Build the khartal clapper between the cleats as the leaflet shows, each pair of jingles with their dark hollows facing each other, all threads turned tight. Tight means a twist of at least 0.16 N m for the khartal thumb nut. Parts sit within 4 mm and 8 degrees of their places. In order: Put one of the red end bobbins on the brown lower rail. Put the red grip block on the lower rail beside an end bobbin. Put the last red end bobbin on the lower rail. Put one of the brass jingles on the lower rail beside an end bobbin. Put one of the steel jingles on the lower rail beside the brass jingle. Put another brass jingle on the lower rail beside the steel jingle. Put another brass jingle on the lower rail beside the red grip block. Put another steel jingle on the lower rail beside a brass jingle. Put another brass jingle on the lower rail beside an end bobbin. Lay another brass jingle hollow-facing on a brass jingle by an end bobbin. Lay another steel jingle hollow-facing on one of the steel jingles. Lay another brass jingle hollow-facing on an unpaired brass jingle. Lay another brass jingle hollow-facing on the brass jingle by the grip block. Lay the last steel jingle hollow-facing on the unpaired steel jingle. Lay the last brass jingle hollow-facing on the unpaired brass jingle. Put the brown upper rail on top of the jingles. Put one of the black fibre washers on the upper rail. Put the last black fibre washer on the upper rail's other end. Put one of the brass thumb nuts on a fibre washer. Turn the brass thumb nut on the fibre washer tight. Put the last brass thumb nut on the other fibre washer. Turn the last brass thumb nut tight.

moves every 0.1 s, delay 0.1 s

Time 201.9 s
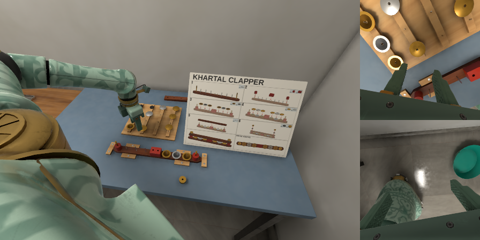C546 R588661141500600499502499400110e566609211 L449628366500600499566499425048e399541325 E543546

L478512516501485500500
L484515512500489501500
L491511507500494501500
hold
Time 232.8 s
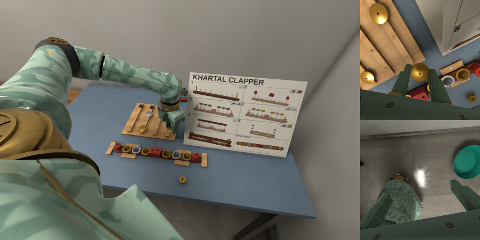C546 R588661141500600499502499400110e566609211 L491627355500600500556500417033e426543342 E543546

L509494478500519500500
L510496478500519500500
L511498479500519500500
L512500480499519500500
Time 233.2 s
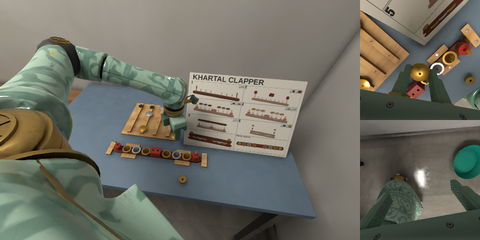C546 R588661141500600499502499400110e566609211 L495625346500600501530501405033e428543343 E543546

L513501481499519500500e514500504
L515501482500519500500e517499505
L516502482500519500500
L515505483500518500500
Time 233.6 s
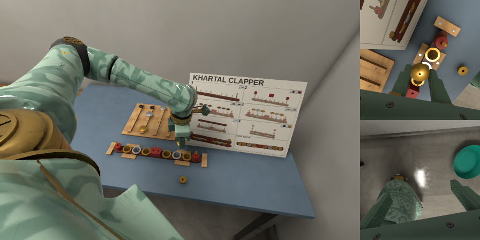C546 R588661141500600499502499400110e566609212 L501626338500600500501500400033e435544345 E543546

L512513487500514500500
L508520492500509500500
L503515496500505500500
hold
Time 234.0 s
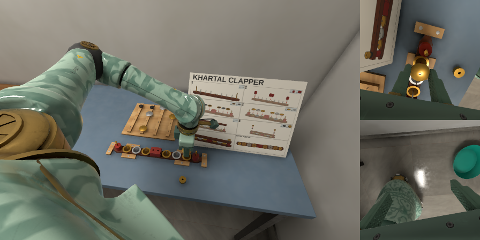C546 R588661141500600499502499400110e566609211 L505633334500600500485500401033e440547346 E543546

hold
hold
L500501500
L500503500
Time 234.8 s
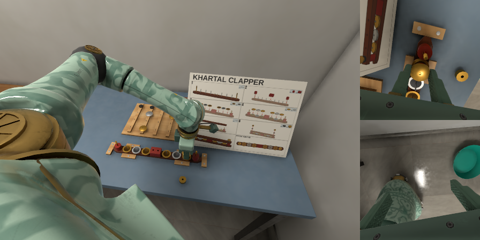C546 R588661141500600499502499400110e566609212 L505637334500600500485500401033e442550346 E543546

L500512500
hold
hold
hold
L500500500500500500515
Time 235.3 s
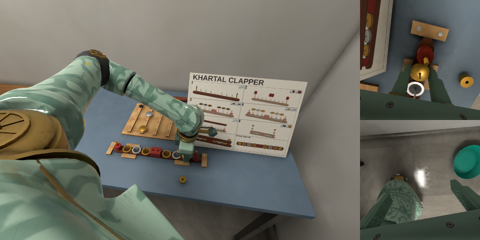C546 R588661141500600499502499400110e566609212 L505640334500600500485500401033e442551346 E543546

hold
hold
hold
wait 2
L499486500
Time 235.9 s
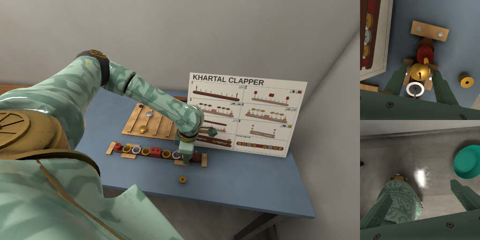C546 R588661141500600499502499400110e566609211 L505640334500600500485500401048e442551346 E543546

L499473500
L497466502500498500500
L492467506500495500500
L481478516500490500500
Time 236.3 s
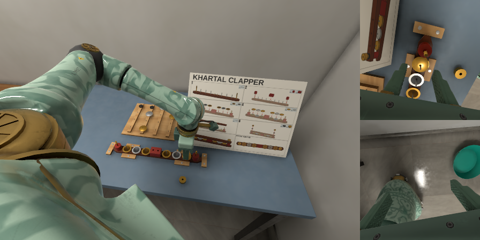C546 R588661141500600499502499400110e566609212 L504629335500600500488500401048e437545345 E543546

L472493526500485500500
L469501532500482500500
L470503533500482500500
L471504535500482500500
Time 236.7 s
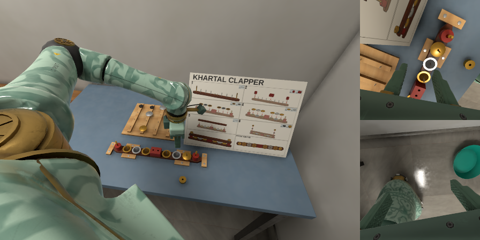C546 R588661141500600499502499400110e566609211 L493626346501600500510500401048e425544341 E543546

L473505536500482500500
L475505537500482500500
L475505538500482501500e495497498
L476505537500481500500
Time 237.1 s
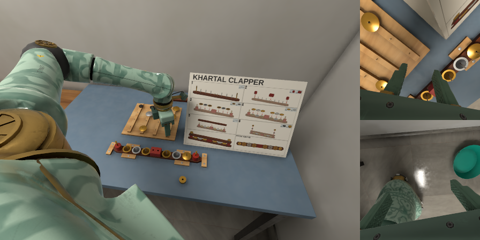C546 R588661141500600499502499400110e566609211 L481628362500600500537499407048e420543339 E543546

L476505537501482500500
L475506537501482500500
L475506538500482500500
L475506537500482500500
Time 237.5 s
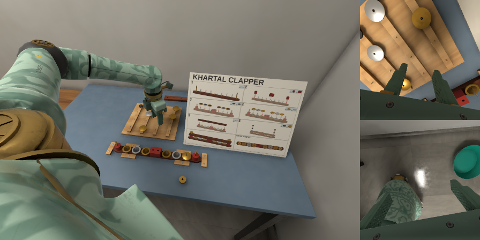C546 R588661141500600499502499400110e566609211 L471631378500600500561499421048e420544339 E543546

L476507536501482500500
L479506531501485500500
L484504524501488501500
L492502513
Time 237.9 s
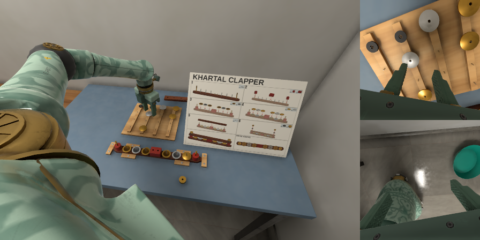C546 R588661141500600499502499400110e566609211 L461634393500600500579499438048e424546341 E543546

L498501504501498500500
hold
hold
hold
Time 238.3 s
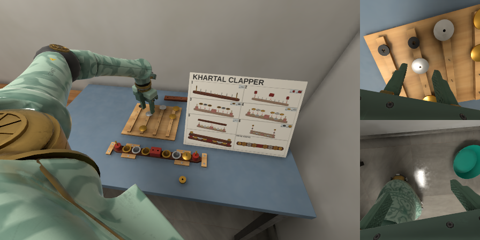C546 R588661141500600499502499400110e566609211 L460634395500600500581500441048e424547341 E543546

hold
L500506500
L500512500
L500514499
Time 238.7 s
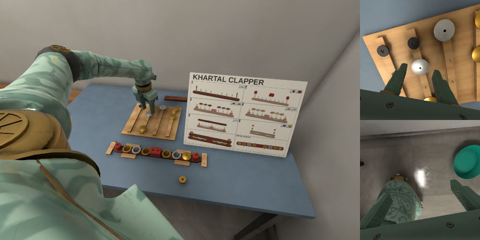C546 R588661141500600499502499400110e566609211 L460637395500600500581500441048e425548341 E543546

L500513499
L500508500
hold
hold
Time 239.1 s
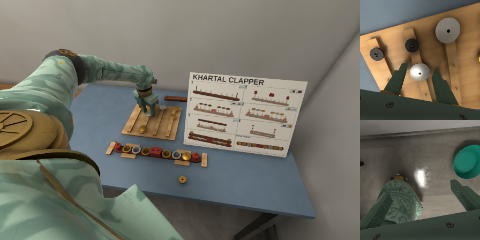C546 R588661141500600499502499400110e566609211 L460641395500600500581500441048e427550342 E543546

L499499499
hold
L500500500500500500460
L500500500499500500460
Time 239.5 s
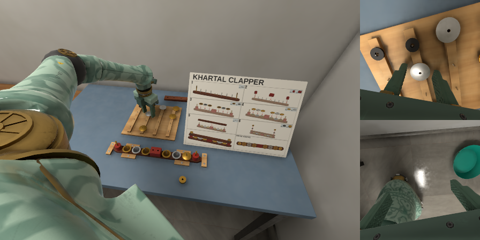C546 R588661141500600499502499400110e566609211 L460641395500600500581500441040e427550342 E543546

L500500500500500500460
hold
L500499499500500500500
hold
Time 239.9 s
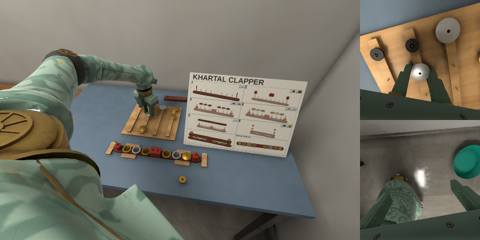C546 R588661141500600499502499400110e566609211 L460641395500600500581500441033e427550342 E543546

hold
L500487500e497491500
L501475498500501500500
L507475487500507500500
L514481476500513500500
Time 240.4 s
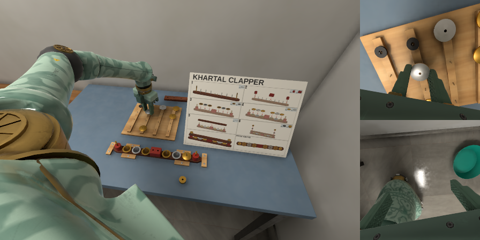C546 R588661141500600499502499400110e566609211 L460634394500600500580500440033e423545341 E543546

L518488470499516500500
L520493467499517500500
L520495466499517500500
L520495466500517500500
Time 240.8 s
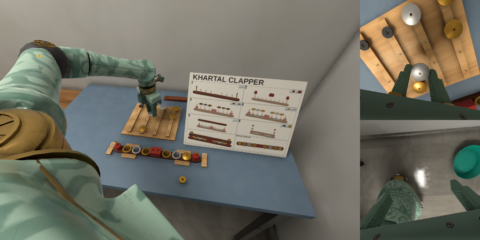C546 R588661141500600499502499400110e566609211 L468629381500600500563500422033e418543338 E543546

L520495466500518500500
L520495466499518500500
L520496466499518500500
L520497466499518500500
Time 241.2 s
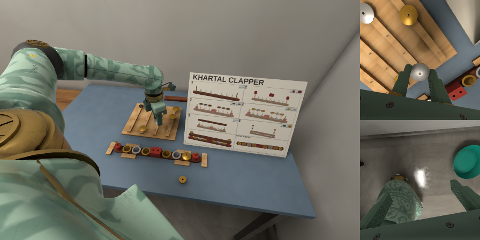C546 R588661141500600499502499400110e566609211 L477627366500600500540500408033e417543338 E543546

L520497466499517500500e507497504
L520497466500517500500
L520498466500517500500
L519500465500518500500
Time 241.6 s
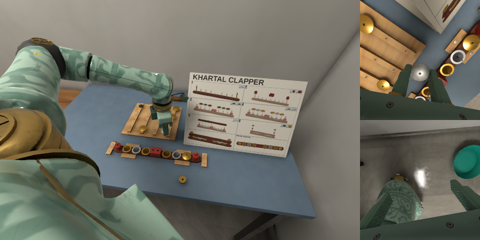C546 R588661141500600499502499400110e566609211 L485626352500600501515501401033e421543340 E543546

L520501466500518500500
L519503467499516500500
L513512477499512500500
L507520487500507500500
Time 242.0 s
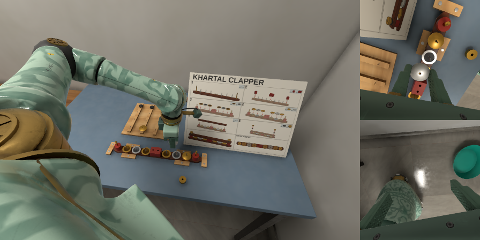C546 R588661141500600499502499400110e566609211 L494627337500600500489500401033e428545343 E543546

L503515495
L501504498
hold
hold
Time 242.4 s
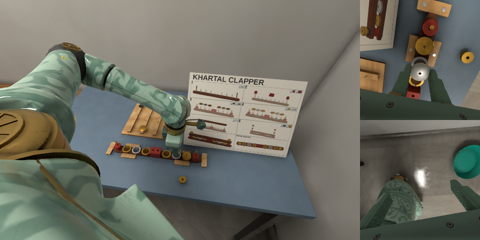C546 R588661141500600499502499400110e566609211 L495632335500600500486500401033e430546343 E543546

L500501500
L500503501
L500506500
L499510500
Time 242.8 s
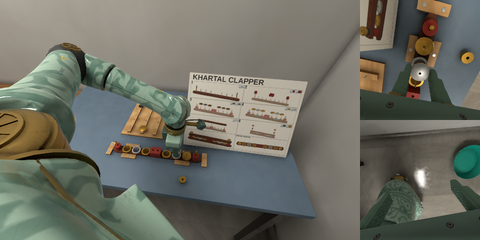C546 R588661141500600499502499400110e566609211 L495633335500600500486500401033e430547343 E543546

L499515500
L500518500
L500512500
hold
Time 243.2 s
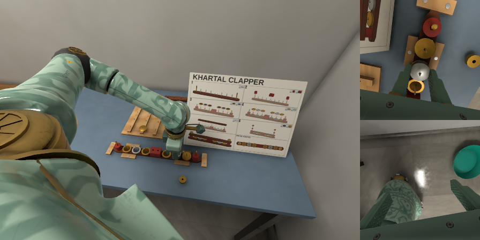C546 R588661141500600499502499400110e566609211 L495640335500600500486500401033e432550343 E543546

hold
L500500500500500500515
hold
hold
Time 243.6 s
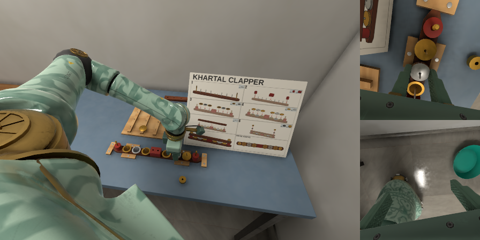C546 R588661141500600499502499400110e566609211 L495640335500600500486500401048e432550343 E543546

hold
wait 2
L500487499
L499473500
L497466502500498500500
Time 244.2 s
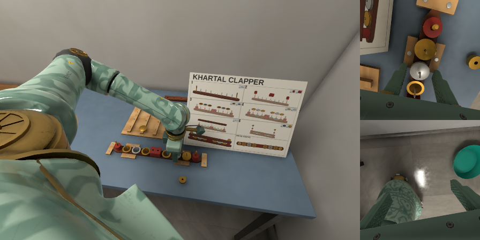C546 R588661141500600499502499400110e566609211 L495636335500600500486500401048e430548343 E543546

L493467505499495500500
L487479512499490500500
L480493518500484501500
L477499521500482501500
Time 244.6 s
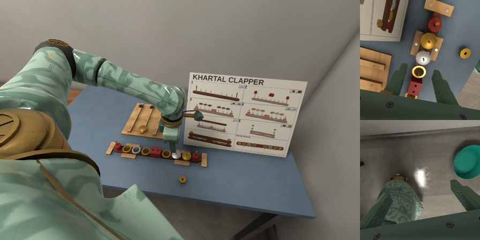C546 R588661141500600499502499400110e566609211 L491625339500600500497500400048e422544340 E543546

L477500522500482500500
L477500521500482500500
L477500521500482500500
L477501521500481500500
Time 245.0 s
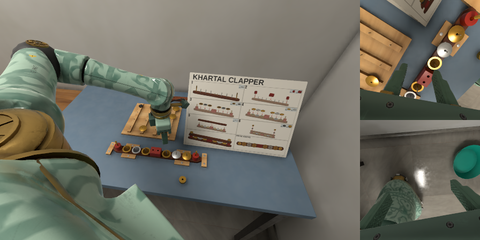C546 R588661141500600499502499400110e566609211 L481625349500600500524500403048e414543336 E543546

L477502521500481500500
L477503520500482500500
L477504520500482500500
L477505520501482500500
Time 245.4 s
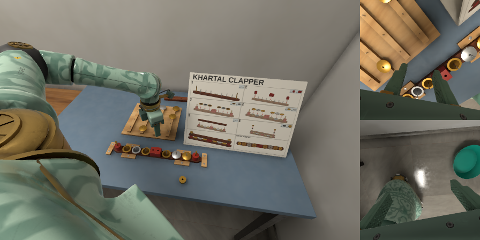C546 R588661141500600499502499400110e566609211 L471627358500600499550499414048e409543333 E543546

L477506520501482500500
L477506520500482501500
L478507519500483500500
L481512516501486500500
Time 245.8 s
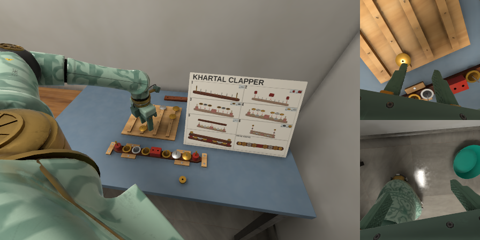C546 R588661141500600499502499400110e566609211 L461629367500600499572500430048e407543331 E543546

L485516512500489500500
L492511506500494500500
hold
hold
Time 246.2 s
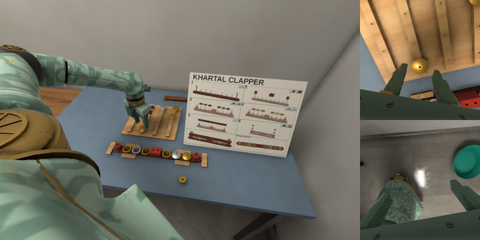C546 R588661141500600499502499400110e566609211 L456634371500600500581500441048e407543331 E543546

hold
hold
hold
L500506500
L500512500e506499505
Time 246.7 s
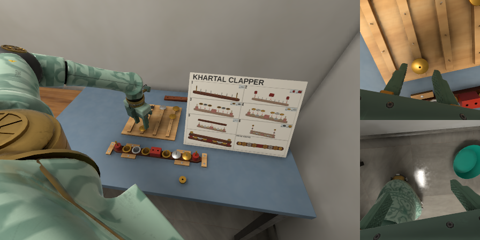C546 R588661141500600499502499400110e566609211 L456634371500600500580500441048e407544332 E543546

L500514500
L500512501
L499508499
hold
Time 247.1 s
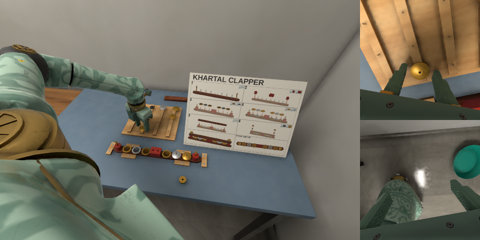C546 R588661141500600499502499400110e566609211 L456641371500600500580500441048e410544334 E543546

hold
hold
L500499500500500500460
L500499500500500500460
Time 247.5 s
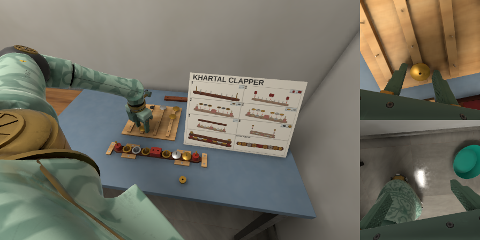C546 R588661141500600499502499400110e566609211 L456641371500600500580500441034e410544333 E543546

L500500500500500500467
hold
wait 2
L500487500
L501475499
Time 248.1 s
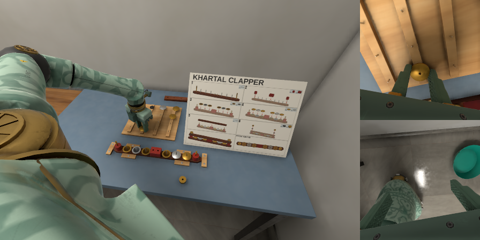C546 R588661141500600499502499400110e566609211 L456640371500600500580500440033e409544333 E543546

L506472493500505500500
L510477487500511501500
L514485484500515501500
L516492483500517500500
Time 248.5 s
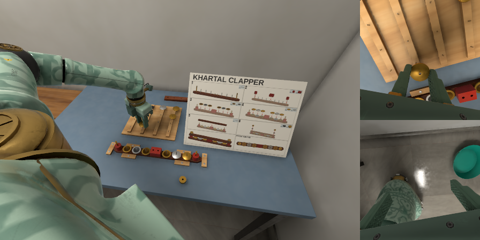C546 R588661141500600499502499400110e566609212 L459630367500600500574501432033e406542331 E543546

L517495481500518500500
L516495480499518500500
L516495481499518500500
L516496481500517500500
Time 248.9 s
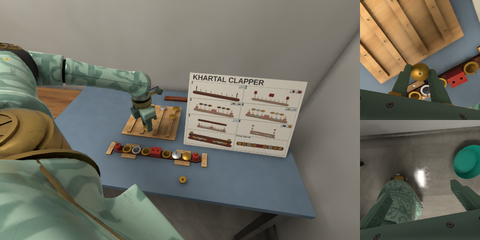C546 R588661141500600499502499400110e566609212 L466627359500600500553500415033e407542331 E543546

L516497481500517500500
L516497481500518500500
L516499480500518500500
L516500480499517500500
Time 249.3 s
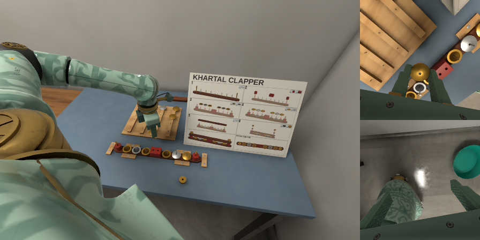C546 R588661141500600499502499400110e566609211 L473626351500600501528501404033e410543333 E543546

L516500480499517500500
L516500481500517500500
L517502480500518500500
L516505481500517500500e515501509
